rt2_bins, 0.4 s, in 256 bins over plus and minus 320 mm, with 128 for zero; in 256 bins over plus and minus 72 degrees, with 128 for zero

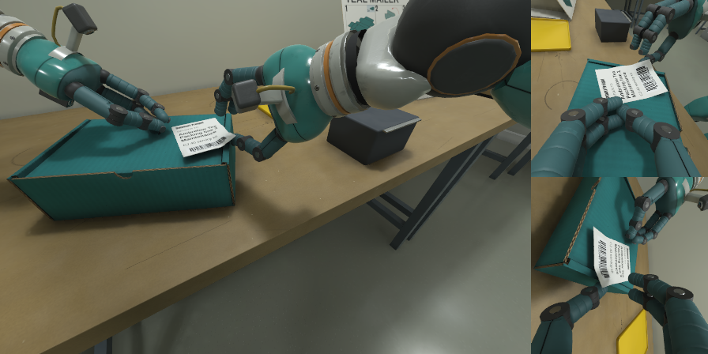R 461 45 110, 54 68 -49, 45 26 86, 26, tips 0 -24 146, 12 19 147, -12 19 147. L 484 170 98, 4 -79 -61, -98 -15 13, 0, tips 0 5 145, 12 -5 146, -12 -1 142. Base. Head 0 40. Camera 192 -1 235, 77 0 -64, 0 -100 0

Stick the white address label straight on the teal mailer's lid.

0 128 131 128 125 133 128 212 128 128 128 128 128 128 128 128 128 128 128 128 128 128 128 255 128 128 128 128 128 128 128 128 128 128 128 128 128 128
